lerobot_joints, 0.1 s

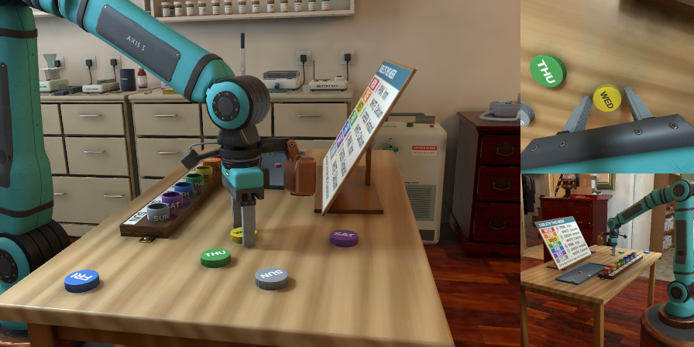R joints 31 0 120 0 60 -41, 532 -282 773, 0 0 -100, -17 98 0, 60. Camera 489 -1068 1091, 9 96 -26, 99 -10 -3
{"j1.pos": 30.9, "j2.pos": 0.4, "j3.pos": 119.7, "j4.pos": -0.2, "j5.pos": 59.7, "j6.pos": -40.8, "grip.pos": 55}

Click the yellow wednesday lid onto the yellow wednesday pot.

{"j1.pos": 31.1, "j2.pos": 0.3, "j3.pos": 119.6, "j4.pos": 0.3, "j5.pos": 59.8, "j6.pos": -41.3, "grip.pos": 18}
